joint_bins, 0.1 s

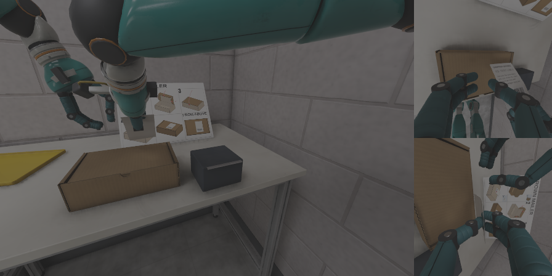R joints 95 16 -79 83 33 -67 80, 582 162 189, 76 27 -59, 56 21 80, 0, tips 0 -5 144, 12 5 146, -12 6 146. L joints 98 63 -96 67 -52 63 -56, 602 263 178, 14 -37 -92, 31 -86 40, 17, tips 0 18 145, 12 -17 146, -12 -17 146. Torso joints 480. Base. Camera 201 -2 274, 94 -2 -35, -2 -100 0

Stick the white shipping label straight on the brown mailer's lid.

130 123 129 121 130 128 125 0 128 128 128 128 128 128 128 128 128 128 128 128 128 128 128 128 36 128 128 128 128 128 128 128 128 128 128 128 128 128
